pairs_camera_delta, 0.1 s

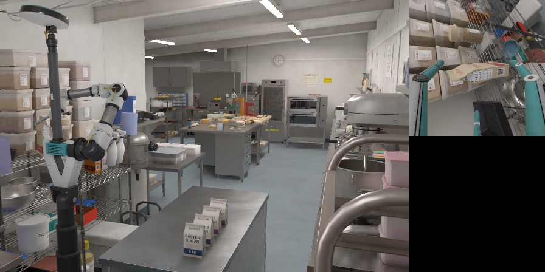R -1010 -71 2521, -51 38 77, -15 84 -51, 175, tips 0 -97 200, 83 48 200, -83 48 200. Base. Camera 1199, 0 -99 -16

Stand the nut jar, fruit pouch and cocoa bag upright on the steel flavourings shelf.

position x=-2 y=+2 z=+3 thumb thumb_x=+0 thumb_y=+0 thumb_z=+0 index index_x=+0 index_y=+0 index_z=+0 middle middle_x=-1 middle_y=+0 middle_z=+0 | base forward=+0 left=+0 turn_left=+0.0
